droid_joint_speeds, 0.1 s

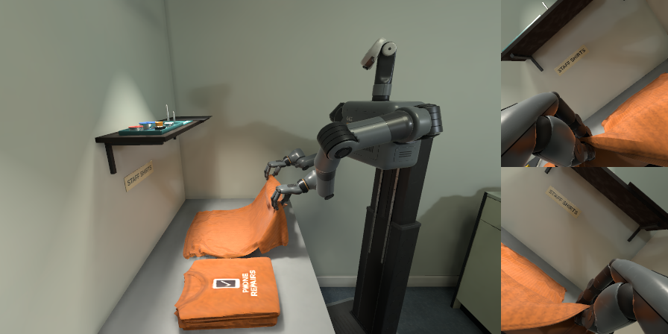R joints -52 30 8 126 -4 -16 41, 351 -457 245, 42 -10 -90, 87 -23 43, 0, tips 16 40 124, 24 53 125, 6 51 126, -13 48 121. L joints 87 15 -125 111 5 -84 139, 436 -117 239, 41 -11 -91, -88 23 -42, 0, tips 16 -38 124, 24 -52 125, 6 -53 126, -13 -47 121. Torso joints 870. Base. Camera 808 785 722, -26 -92 -29, -96 27 -2

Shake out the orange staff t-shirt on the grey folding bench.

[0.10, -0.23, -0.20, 0.08, -0.25, -0.15, -0.06, 1.00, 0.000, 0.000, 0.000, 0.000, 0.000, 0.000, 0.000, 0.000, 0.000, 0.000, 0.000, 0.000, -0.38, -0.12, 0.30, -0.29, -0.13, -0.05, -0.40, 1.00, 0.000, 0.000, 0.000, 0.000, 0.000, 0.000, 0.000, 0.000, 0.000, 0.000, 0.000, 0.000, 0.004, 0.000, 0.000, 0.00]
